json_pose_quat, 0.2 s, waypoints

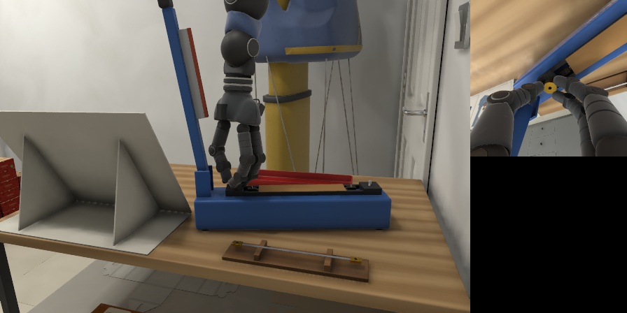R 253 -1004 109, -2 -13 -99, 98 -18 0, 15, tips 0 -20 176, 15 18 177, -15 17 177. Base. Camera 693 -1597 356, -57 78 -27, 81 58 -4
{"arm": {"position": [0.253, -1.004, 0.109], "rotation": [0.041, 0.767, 0.638, -0.050], "gripper": 0.015, "thumb": [0.000, -0.020, 0.176], "index": [0.015, 0.018, 0.177], "middle": [-0.015, 0.017, 0.177]}, "base": [0.000, 0.000, 0.000]}

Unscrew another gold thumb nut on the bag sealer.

{"arm": {"position": [0.253, -1.004, 0.110], "rotation": [0.043, 0.733, 0.677, -0.048], "gripper": 0.014, "thumb": [0.000, -0.021, 0.176], "index": [0.015, 0.019, 0.177], "middle": [-0.015, 0.018, 0.177]}}
